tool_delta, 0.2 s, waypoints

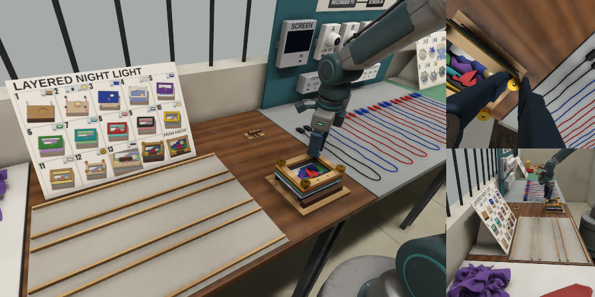R 302 421 607, 8 99 11, 55 -13 82, 23. Base. Camera 503, 3 59 81, 100 -5 0

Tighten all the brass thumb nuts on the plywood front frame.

R499500501499498516478 B499500500
